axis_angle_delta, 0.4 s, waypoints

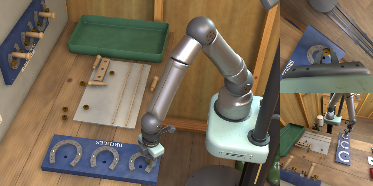R 344 333 53, 0 0 -100, -70 72 0, 24. Base. Camera 193 1322 1373, 14 -71 -69, -98 -19 0

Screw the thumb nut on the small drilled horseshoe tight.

position: 0.0 0.0 0.0; rotation: 0.00 0.00 -1.00 50.7; gripper: 0.0
